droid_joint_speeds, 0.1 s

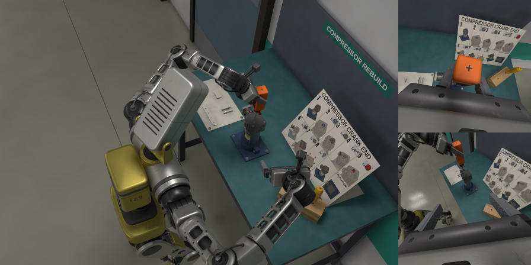R joints 0 120 20 103 -14 65 -54, 394 -229 1253, 28 76 -59, 94 -34 0, 110. L joints 106 36 -75 108 -111 89 62, 518 99 1182, 71 -10 -70, -14 -99 0, 42. Torso joints 403. Base. Camera -154 -715 2343, 26 52 -81, 91 -41 3

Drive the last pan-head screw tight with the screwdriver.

[0.05, -0.03, -0.02, 0.02, -0.02, 0.01, 0.01, 0.00, -0.09, 0.20, 0.04, -0.31, 0.04, -0.24, -0.55, 0.71, 0.001, 0.000, 0.000, 0.00]
